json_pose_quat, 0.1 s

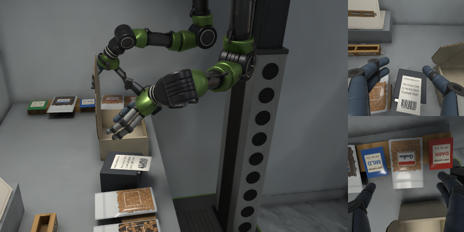R 433 -209 934, -1 -21 -98, -100 7 0, 122, tips 0 -70 146, 12 69 147, -12 69 147. L 436 316 1019, 75 -13 -64, -17 -98 0, 65, tips 0 41 145, 12 -41 147, -12 -41 147. Base. Camera 465 1151 1463, -20 -87 -45, -98 21 3
{"right": {"position": [0.433, -0.209, 0.934], "rotation": [0.076, 0.677, -0.728, 0.072], "gripper": 0.122, "thumb": [0.000, -0.070, 0.146], "index": [0.012, 0.069, 0.147], "middle": [-0.012, 0.069, 0.147]}, "left": {"position": [0.436, 0.316, 1.019], "rotation": [0.036, 0.903, -0.079, 0.420], "gripper": 0.065, "thumb": [0.000, 0.041, 0.145], "index": [0.012, -0.041, 0.147], "middle": [-0.012, -0.041, 0.147]}, "base": [0.000, 0.000, 0.000]}

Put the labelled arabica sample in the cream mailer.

{"right": {"position": [0.432, -0.203, 0.908], "rotation": [0.078, 0.664, -0.740, 0.071], "index": [0.012, 0.069, 0.146], "middle": [-0.012, 0.069, 0.146]}, "left": {"thumb": [0.000, 0.042, 0.146]}}
